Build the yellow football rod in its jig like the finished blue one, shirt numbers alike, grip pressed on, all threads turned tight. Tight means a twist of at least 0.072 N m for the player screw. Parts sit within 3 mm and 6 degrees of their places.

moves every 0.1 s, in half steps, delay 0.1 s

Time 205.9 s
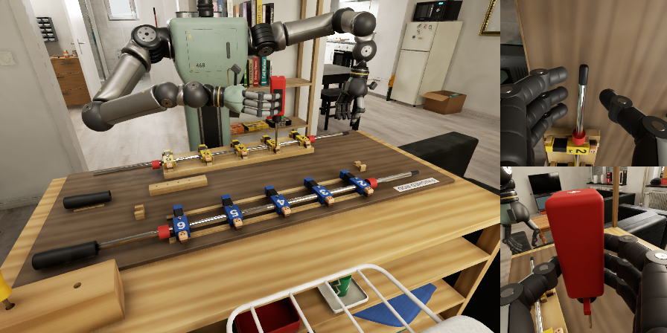C528 R515549442599508494494502400035t500472644i523524646m500525646r477525646e374565462 L592579496492600497535500406034t500527645i523475646m500475647r477475646e597497570

R426494400500528500500e447476510
R426494400500528498500
R426494398500528500500
R426494402500526500500
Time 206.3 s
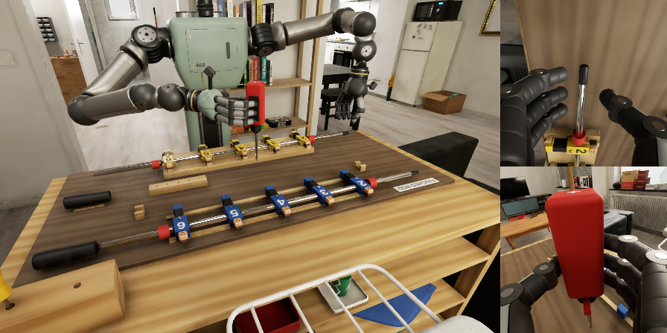C528 R500548419596508473473502404035t500472644i523524646m500525646r477525646e362560465 L592579496492600497535500406034t500527645i523475646m500475647r477475646e597497570

R426492400500528500500
R426494402500528500500e478482503
R426494402500528500500e484482500
R428494399500528500500e488488501
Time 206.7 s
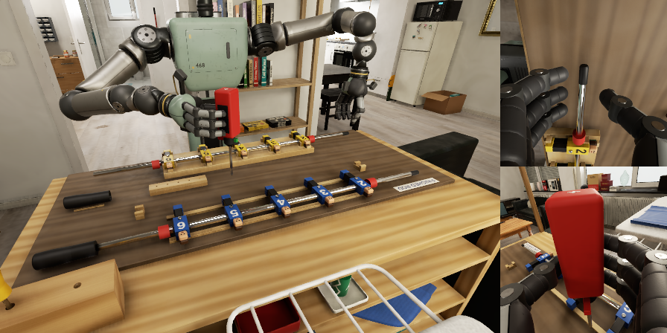C528 R484548396588509454454502411035t500472644i523524646m500525646r477525646e355557467 L592579496492600497535500406034t500527645i523475646m500475647r477475646e597497570

R428492399500528500500e497490497
R428492399500528500500e501492494
R428494401500526500500e506494490
R426494400500528500500e512496489
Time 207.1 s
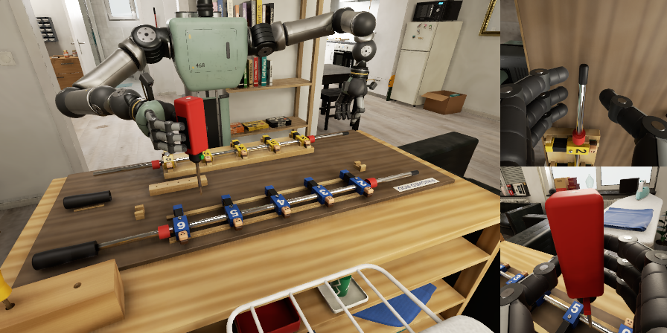C528 R468547374577509437437502422035t500472644i523524646m500525646r477525646e354554466 L592579496492600497535500406034t500527645i523475646m500475647r477475646e597497570

R426492400500528500500e517494486
R428494401500528500500e522494481
R431494403500528500500e528496477
R431494403500528500500e533494474
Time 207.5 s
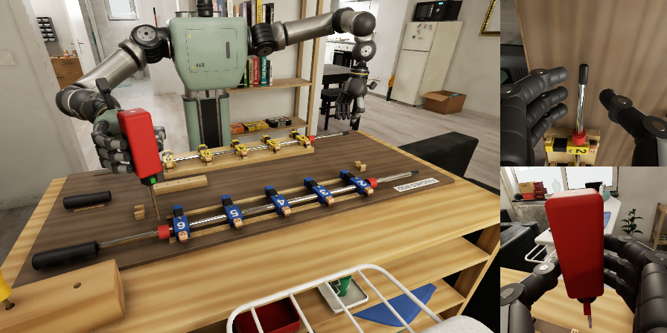C528 R452546351563509423422502437035t500472644i523524646m500525646r477525646e356553464 L592579496492600497535500406034t500527645i523475646m500475647r477475646e597497570

R431492403500528500500e539492473
R434494406500526500500e544490469
R445496422500522500500e543490472
R455500438500520500500e539490475
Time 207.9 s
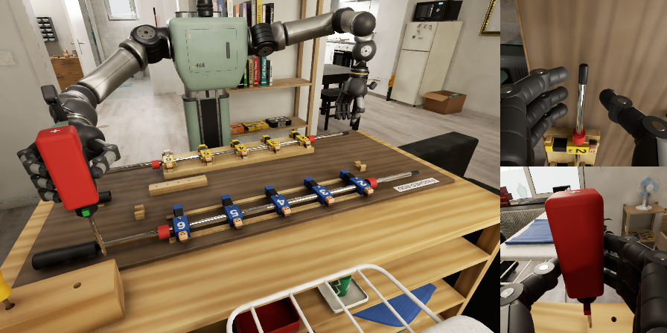C528 R438545329547509412412502453035t500472644i523524646m500525646r477525646e363551458 L592579496492600497535500406034t500527645i523475646m500475647r477475646e597497570

R471508462
R486514483498506500500
R493508497
hold
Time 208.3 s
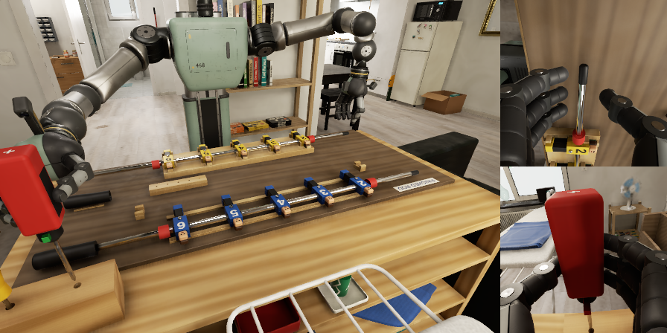C528 R432548321540509409408502460035t500472644i523524646m500525646r477525646e369550455 L592579496492600497535500406034t500527645i523475646m500475647r477475646e597497570

R501494504500500500500
hold
R500498502
R500502502
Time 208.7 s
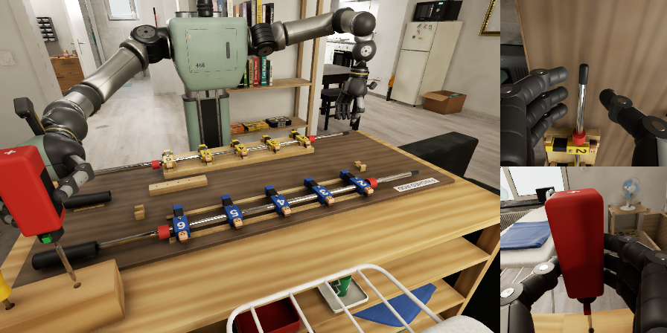C528 R432548321540509409408502460035t500472644i523524646m500525646r477525646e369550455 L592579496492600497535500406034t500527645i523475646m500475647r477475646e597497570

R502504502
R500508502500500502500
R498510502
R499516504500500500500
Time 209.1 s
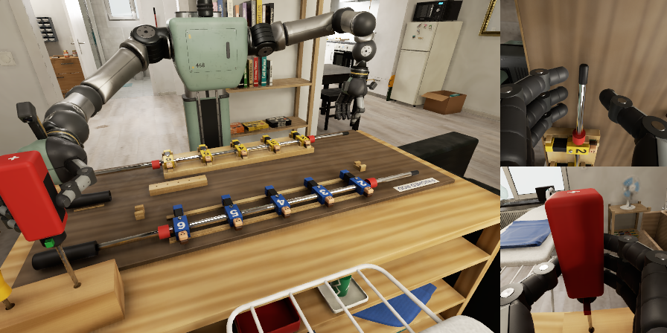C528 R433550321540509409408501460035t500472644i523524646m500525646r477525646e370550455 L592579496492600497535500406034t500527645i523475646m500475647r477475646e597497570

R499520504
R498528502
R498534502
R499552504
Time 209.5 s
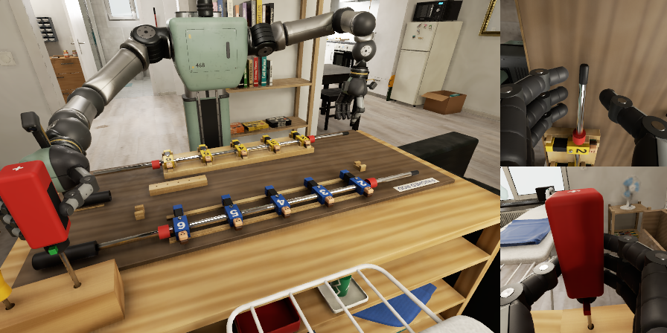C528 R433553321540508409408502460035t500472644i523524646m500525646r477525646e370552456 L592578496492600497535500406034t500527645i523475646m500475647r477475646e597497570

R500570500
R499548496t500541479i500478493m500477492r500477492
R498522502
R498514509
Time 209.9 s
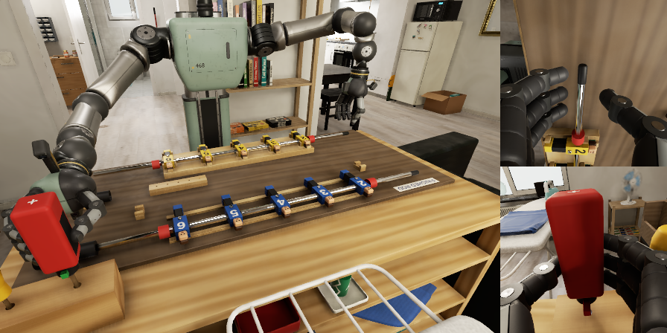C528 R433564320540509409408502460035t500472644i523525646m500525646r477525646e373556457 L592579495492600497535500406034t500527645i523475646m500475647r477475646e597497569

R499510504
hold
R500502502
hold
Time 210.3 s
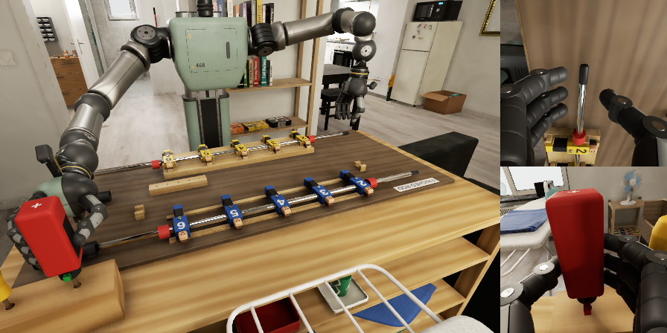C528 R433566321540509409408501460035t500472644i523525646m500525646r477525646e373557457 L592578496492600497535500406034t500527645i523475646m500475647r477475646e597497570

hold
R498498502
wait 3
R498500502t500535484i500480494m500480494r500480494
R498502502t500516495i500492498m500492498r500491498
Rt500499500i500500501m500500501r500500501
Ri500501500m500501500r500501500
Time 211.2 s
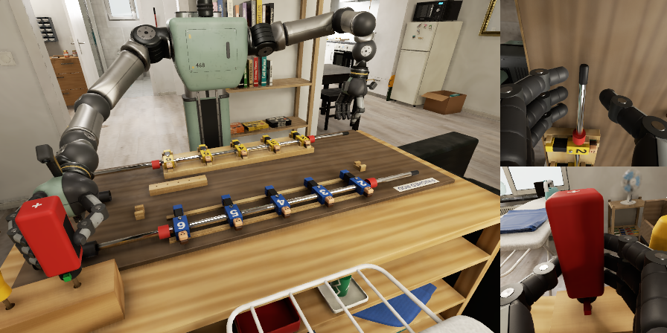C528 R433566321540509409408501460036t500472644i523525646m500525646r477526646e373557457 L592579496492600497535500406034t500527645i523475646m500475647r477475646e597497570

hold
Rt500500499i500501499m500500499r500500499
Rt500499500i500502500m500502500r500502500
Rt500494500i500507500m500507500r500506500
Rt500490500i500510500m500511500r500510500
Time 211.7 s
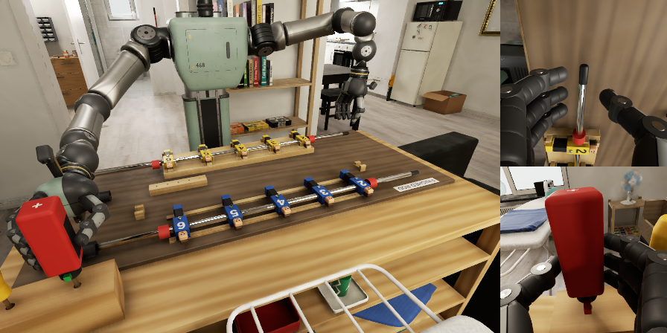C528 R433567321540509409408501460041t500469644i523527646m500527647r477528646e373557457 L592579496492600497535500406034t500527645i523475646m500475647r477475646e597497570

R497496505t500490500i500510500m500510500r500510500
R489494525t500494500
R478490546500498502500r500503500
R468484559500486508500
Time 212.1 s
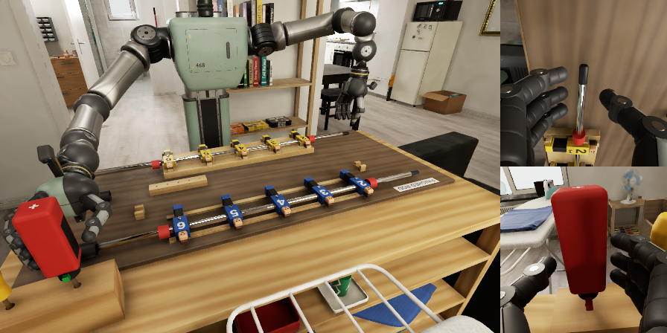C528 R432567323540509409408501460060t500460645i523537647m500538647r477538647e371558459 L592579496492600497535500406034t500527645i523475646m500475647r477475646e597497570

R466480559498474517500
R470490550487466540500
R478502538473462562500e450448505
R480508531466460567500e461444499
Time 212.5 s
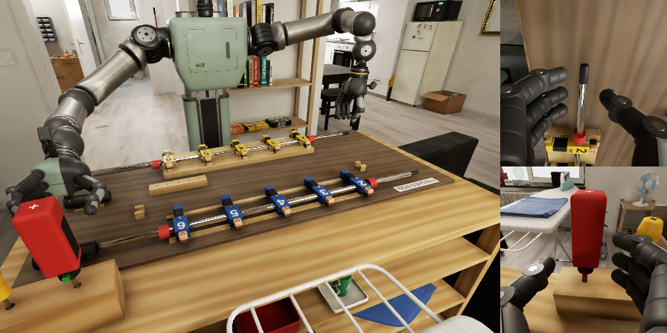C528 R426564335552513416417485446062t500460645i523538647m500539647r477539647e355554465 L592578496492600497535500406034t500527645i523475646m500475647r477475646e597497570

R478508532463458570500
R479508534460458569500
R477506534458458569500
R479508534460458567500
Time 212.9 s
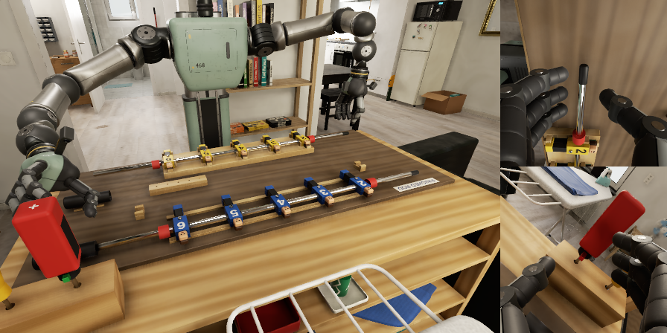C528 R422567342566522429456434439062t500459645i523538647m500539647r477539647e347542465 L592579496492600497535500406034t500527645i523475646m500475647r477475646e597497570

R481508533458456567500
R481508533457454565500
R481508533457454563500
R481508535457452563500
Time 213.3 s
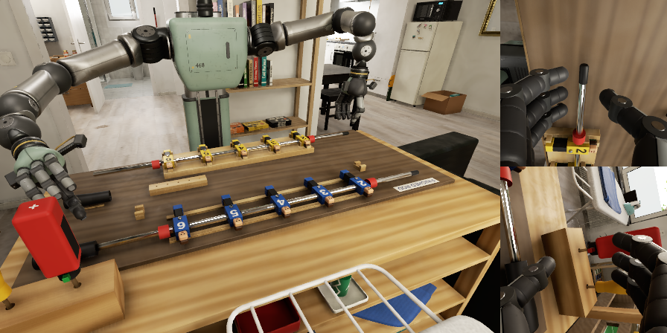C528 R418570349573536442513410459062t500459645i523538647m500539647r477539647e344533465 L592578496492600497535500406034t500527645i523475646m500475647r477475646e597497570

R481510535459450563500
R481508535461450562500
R481508535460448560500
R482508537462446560500e506454488
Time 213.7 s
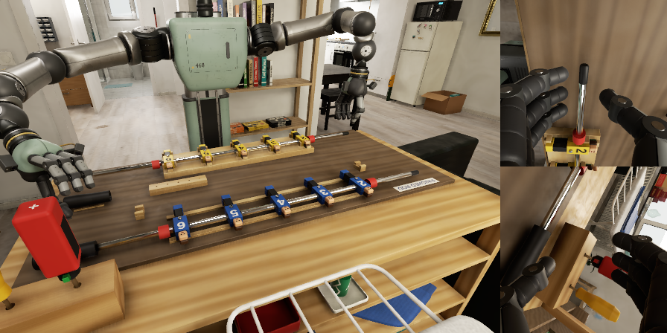C528 R413573356571554454561421501062t500459645i523538647m500539647r477539647e343525464 L592578496492600497535500406034t500527645i523475646m500475647r477475646e597497570

R482510537464444559500e510458490
R480508537468440559500
R482512539472440558500
R482510539474438557500
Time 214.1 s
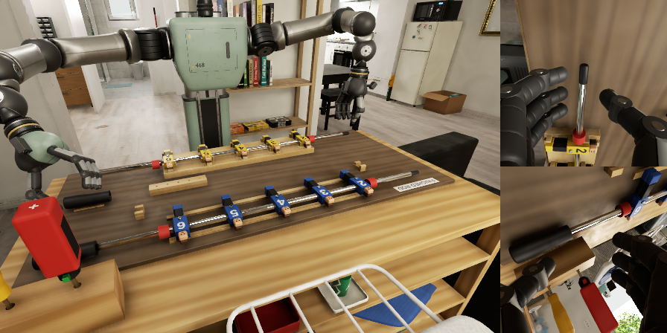C528 R409576364560572465577459549062t500459645i523538647m500539647r477539647e344517462 L592578496492600497535500406034t500527645i523475646m500475647r477475646e597497570

R483512541478434556500
R481512541482432555500
R481512543486430555500
R481512543493428551500
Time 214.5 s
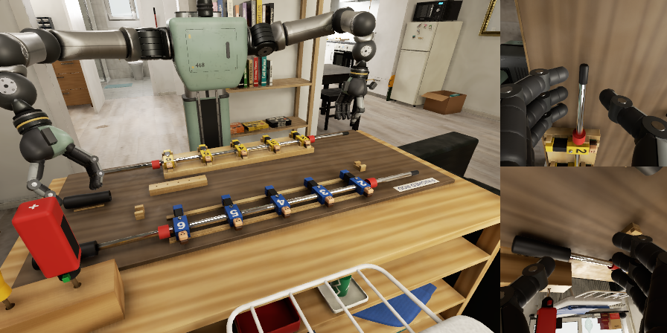C528 R404579373541588476552500586062t500459645i523538647m500539647r477539647e347510460 L592578496492600497535500406034t500527645i523475646m500475647r477475646e597497570

R480514546499426549500e543464474
R480516546504426546500e550452474
R480516546510430543500e556446475
R477514542513446532500e545462482
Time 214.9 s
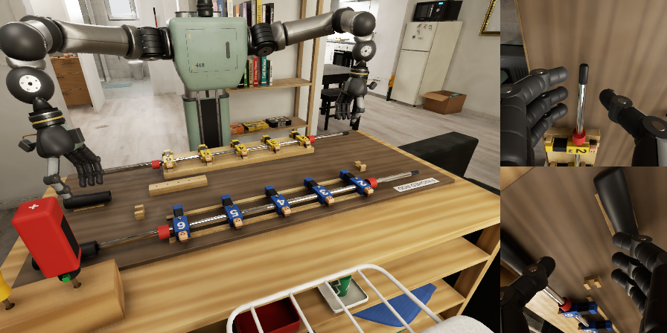C528 R399583383516598490496511599062t500459645i523538647m500539647r477539647e355502455 L592579496492600497535500406034t500527645i523475646m500475647r477475646e597497570

R478512540513460520500e526486488
R481512535508480508500e502498500
R486510528503494503500e491504504
R491504516
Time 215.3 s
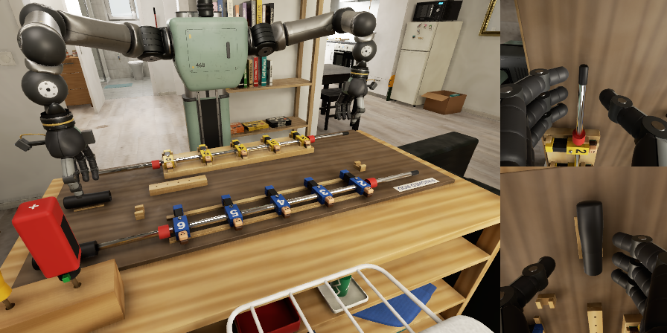C528 R394586391501600500465500594062t500459645i523538647m500539647r477539647e359497454 L592579496492600497535500406034t500527645i523475646m500475647r477475646e597497570

hold
hold
hold
hold
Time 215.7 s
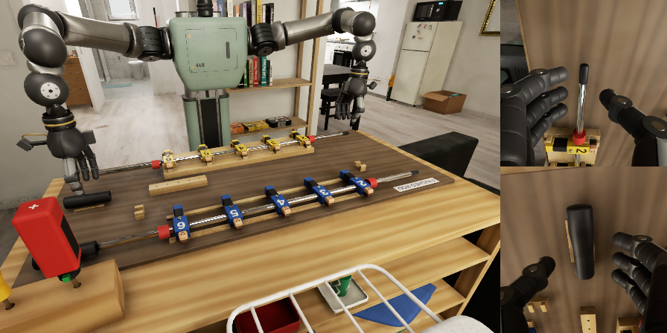C528 R393586393501600500465500594062t500459645i523538647m500539647r477539647e358498455 L592578496492600497535500406034t500527645i523475646m500475647r477475646e597497570

R498500502
hold
hold
R500498502
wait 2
R498510502t500504500i500497500m500496500r500497500 L494516501t500497500i500503500m500503500r500503500
R498522500t500503500i500498500m500498500r500498500 L490536500t500496499i500502500r500502500
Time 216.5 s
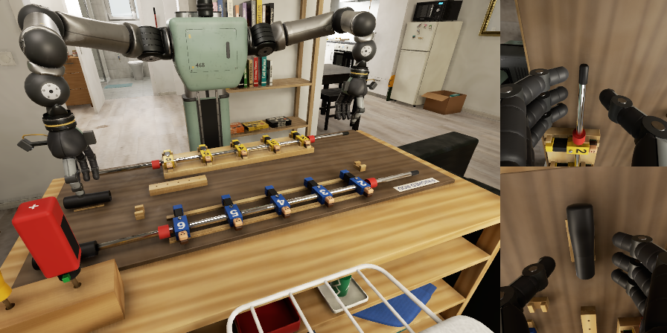C528 R394587393501600500465500594062t500460645i523538647m500539647r477539647e358498455 L592579496492600497535500406033t500527645i523475646m500475647r477475646e597497570

R498530500498500500500t500509500i500495500m500496500r500495500 L492548500t500499500i500501500m500501500r500501500
R500532500t500502500i500498500m500498500r500498500 L498548500t500497500i500501500m500502500r500501500
R498530502t500505500i500497500m500496500r500497500 L498542502t500492498i500504499m500504499r500504499
R498522502t500499500i500501500m500499500r500499500 L498532502498498500500t500499500i500501500m500501500r500501500
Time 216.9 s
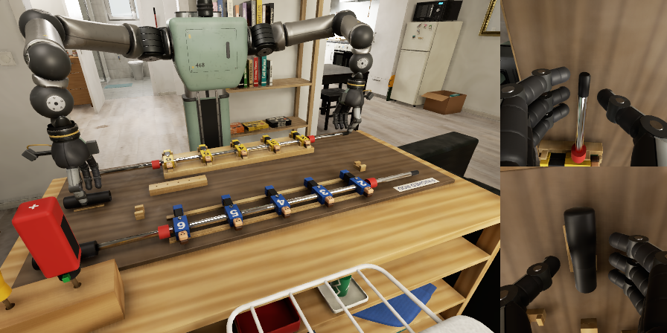C528 R393594393500600500465500594053t500465645i523535647m500535647r477535647e358500454 L591589496492600497535500406028t500523645i523477646m500478647r477477646e597500568

R498514502i500501500r500501500 L498520502
R500508502t500498500i500501500m500501500r500501500 L500510502t500503501
L500504502m500499500
R500500502
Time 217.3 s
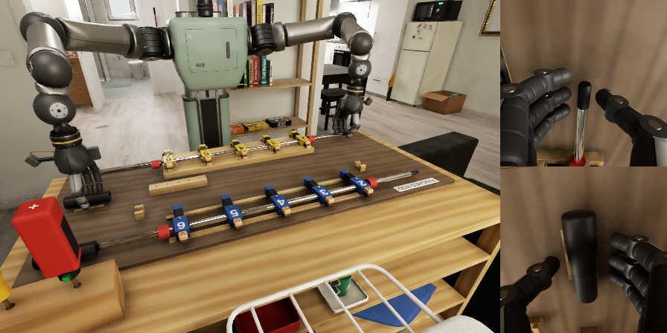C528 R393597393500600500465501594052t500464645i523535647m500534647r477535647e358502454 L591593496492600497535500406026t500522645i523479646m500479647r477479646e598502568

L498498502
R498498502
hold
hold
L500498502
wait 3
Rt500503500i500496500m500496500r500496500
R498498502500498500500t500505500i500495500m500495500r500495500
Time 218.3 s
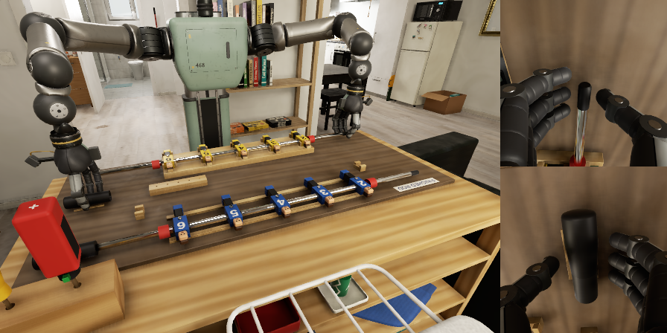C528 R393597393500600500465501594053t500464645i523535647m500535647r477535647e358502454 L591593496492600497535500406027t500523645i523479646m500478646r477478646e598502568

Ri500495500m500495500r500495500
R498498502500500500500t500505500i500495500m500495500r500495500
Rt500505500i500495500m500495500r500495500
Rt500505500i500495500m500495500r500495500
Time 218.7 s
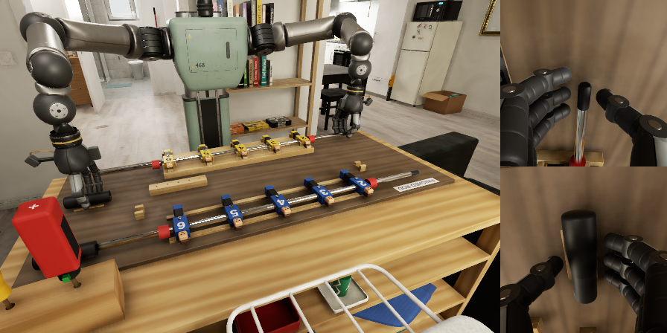C528 R393597393500600500464500593042t500469645i523529647m500529647r477529647e358502454 L591593496492600497535500406027t500523645i523479646m500478646r477478646e598502568

Rt500505500i500495500m500495500r500495500
Rt500505500i500495500m500495500r500495500
Rt500505500i500495500m500495500r500495500
Rt500504500i500495500m500495500r500495500
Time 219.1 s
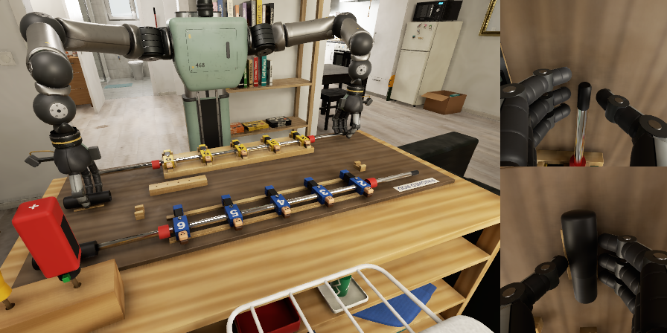C528 R393597393500600500464500593031t500474645i523524647m500523647r477523647e358502454 L591593496492600497535500406027t500523645i523479646m500478646r477478646e598502568

Rt500499500i500498500m500495500r500495500
Rt500499500i500500499m500499500r500495500
R500500502t500516495i500492498m500492498r500493498
Rt500532485i500484494m500485494r500487494
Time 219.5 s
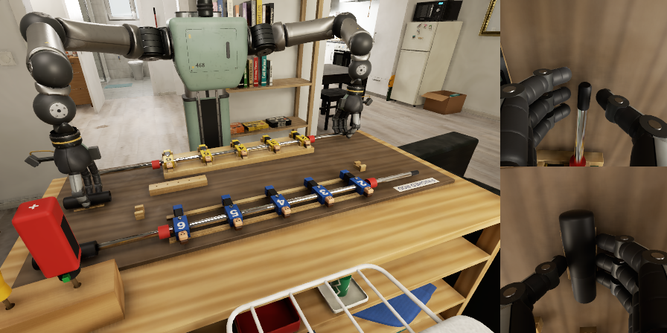C528 R393597393500600500464500593029t500474645i523522646m500520647r477519647e358502454 L591593496492600497535500406027t500523645i523479646m500478646r477478646e598502568

R500494502t500541476i500477491m500478491r500480491
R498486502t500539477
R495468503t500538478i500476491m500477490r500479491
R486456509t500537479
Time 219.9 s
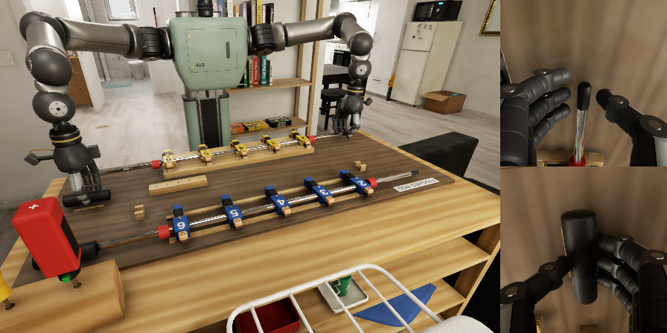C528 R393595393500600500464500593024t500478644i523521646m500520647r477519646e358502454 L591593496492600497535500406027t500523645i523479646m500478646r477478646e598502568

R452466531502500500500
R415484552502500498500
R399498560502502498500
R399504560502502498500
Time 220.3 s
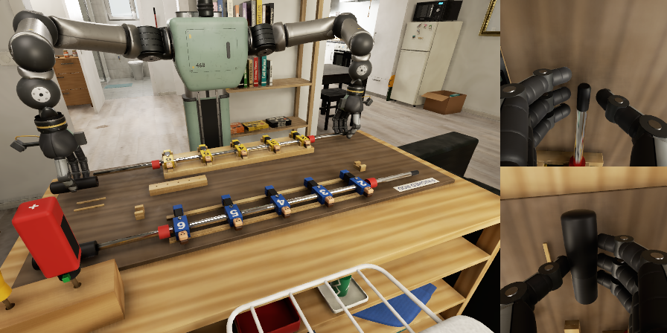C528 R381590400501600500465500594024t500478644i523521646m500520647r477519646e348501461 L591594496492600497535500406027t500523645i523479646m500478646r477478646e598502568

R415506552502500498500
R437508539
R461512525502500500500
R480514513
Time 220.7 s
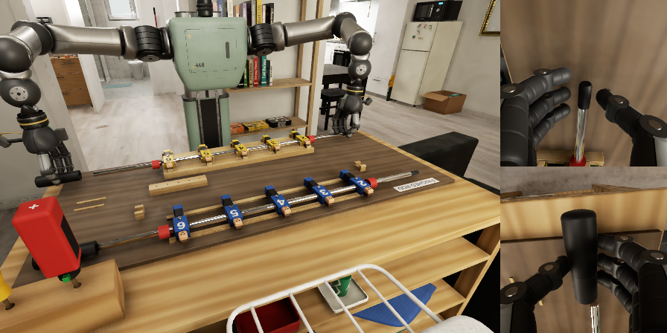C528 R364592410503600501465500594024t500478644i523521646m500520647r477519646e334506474 L591593496492600497535500406027t500523645i523479646m500478646r477478646e598502568

R493510506
hold
hold
hold
hold
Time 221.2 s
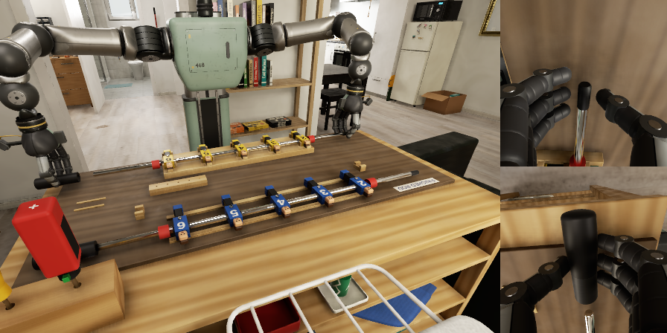C528 R363593411503600501465500594024t500478644i523521646m500520647r477519646e332507475 L591593496492600497535500406027t500523645i523479646m500478646r477478646e598502568

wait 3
R510498508 Lt500497500i500503500m500503500r500503500
R521498512e503490497 Lt500495500i500504500m500505500r500504500
R530498514 Li500504500r500504500
R536496514 Lt500495500i500505500m500505500r500505500
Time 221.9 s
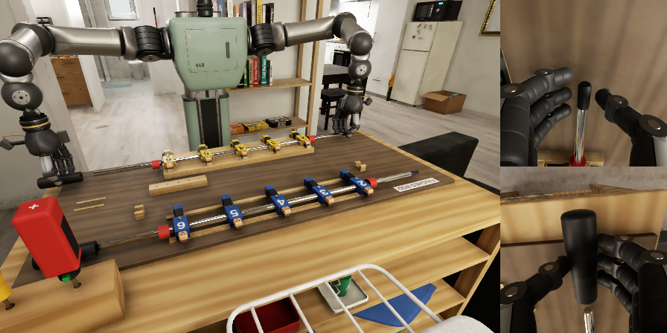C528 R365594412503600502465500594024t500478644i523521646m500520647r477519646e332507475 L591593496492600497535500406023t500521645i523480646m500480646r477480646e598502568

R530498514 Lt500495500i500504500m500505500r500504500
R519498510 Li500505500m500505500r500505500
R514498507502498498500 Lt500496500i500505500m500505500r500505500
R514498507 Lt500501500i500505500m500505500r500505500
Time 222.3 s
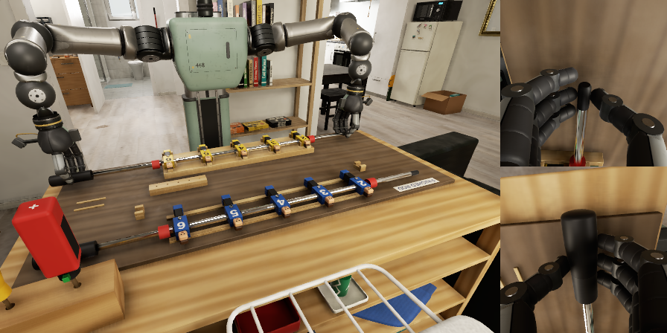C528 R371594414503600501465500594024t500478644i523521646m500520647r477519646e333506475 L591593496492600497535500406012t500516645i523485646m500486647r477485646e598502568

R516498507 Lt500501500i500505500m500500499r500499500
R518498508 Li500505500m500499500r500499500
Li500505500
R503498503 Li500505500
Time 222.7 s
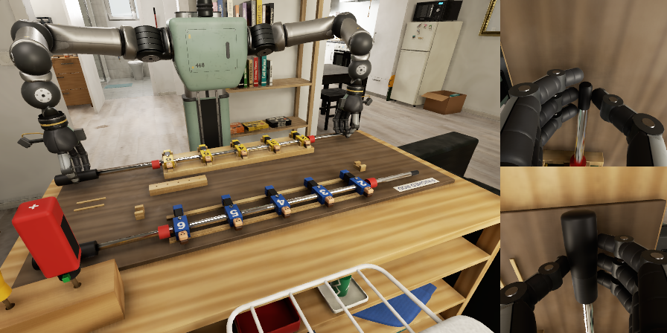C528 R375593416504600502464499593024t500478644i523521646m500520647r477519646e334506474 L591593496492600497535500406012t500517645i523491647m500487647r477487647e598502568

Lt500493498i500502499m500504499r500504499
Lt500487495i500504497m500508497r500508497
R500498502 Lt500485494i500505497m500509497r500509497
R509498504498502500500t500537480i500475490m500476490 Lt500486494r500509497
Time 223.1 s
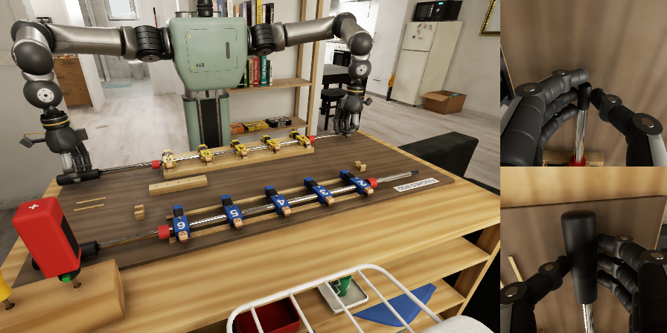C528 R375594416504600502464499593024t500478644i523521646m500520647r477519646e334506474 L591593496492600497535500406010t500515645i523496645m500487647r477487647e598502568

R518498508 Lt500485493m500510496r500510496
R523498509 Li500502499
R523498509 L498498502500500500500i500502499m500511496r500511496
R519498510 L496498501
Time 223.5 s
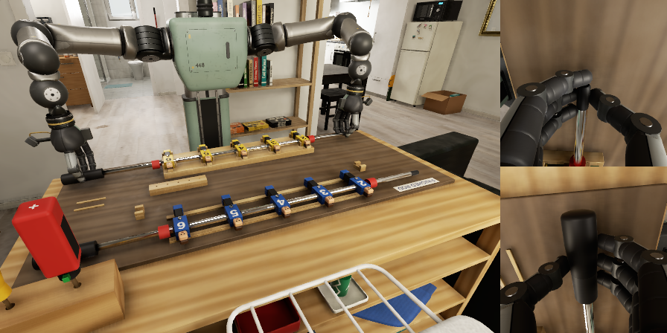C528 R378594417503600501465500594024t500478644i523521646m500520647r477519646e334506473 L591593496492600497535500406008t500513644i523499644m500487647r477487647e598502568

R514500509 L494498499
R512500506 L489498498
R514498507 L483498496
R516498509 L480498494
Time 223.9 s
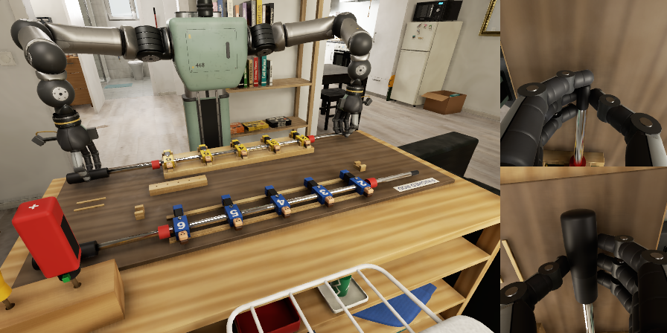C528 R381594418503600501465500594024t500478644i523521646m500520647r477519646e335505472 L591594496492600497535500406008t500513644i523501643m500487647r477487647e598502568

R520500508t500538478i500477491m500478490 L480498492
R521500510 L478498493
hold
R520500508
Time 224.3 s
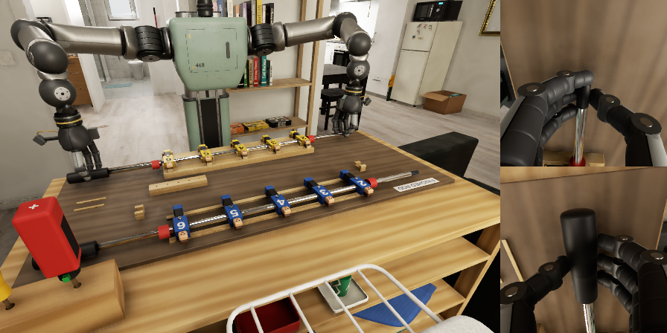C528 R381593418502600501466500594024t500478644i523521646m500520647r477519646e335505472 L590594496493600497536500407008t500513644i523501643m500487647r477487647e598502567

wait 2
R516500507 L482496494
R510500506 L489496496
R505500505 L493498497
R500500502 L500498500
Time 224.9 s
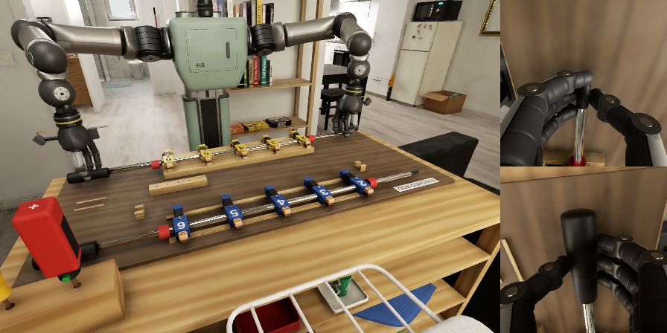C528 R381593418503600501465500594024t500478644i523521646m500520646r477519646e335505472 L590594496492600497535500406008t500513644i523501643m500487647r477487647e598502567

R496500501 L505498503
R492500500 L507498505
hold
hold
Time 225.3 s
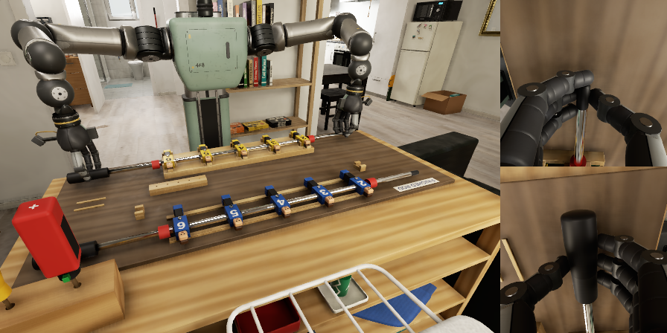C528 R381593418504600501465500594024t500478644i523521646m500520646r477519646e335506473 L591593496492600497534500406008t500513644i523501643m500487647r477487647e598502568

hold
R497500503 L507498505e499494496
R501500504 Le499494496
R503500505 L507498505
R505500505
